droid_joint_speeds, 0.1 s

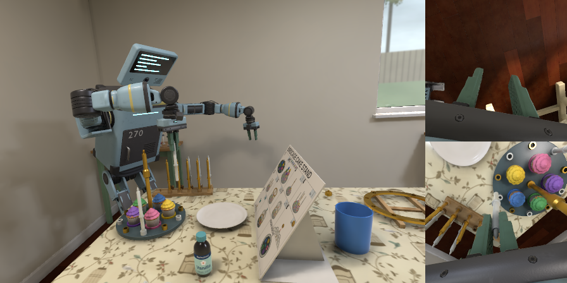R joints 128 30 -98 82 -77 92 58, 563 -175 282, -2 1 -100, -13 -99 0, 10. L joints 106 79 -89 62 88 -77 -107, 448 708 153, 8 9 -99, 100 -1 8, 40. Torso joints 433. Base. Camera 1247 -778 470, -61 77 -19, 79 61 -6

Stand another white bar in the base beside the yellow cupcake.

[-0.24, -0.03, -0.05, -0.66, -0.15, -0.09, -0.79, 1.00, 0.00, 0.00, 0.00, -0.01, 0.00, 0.00, -0.01, 0.64, 0.000, 0.000, 0.000, 0.00]
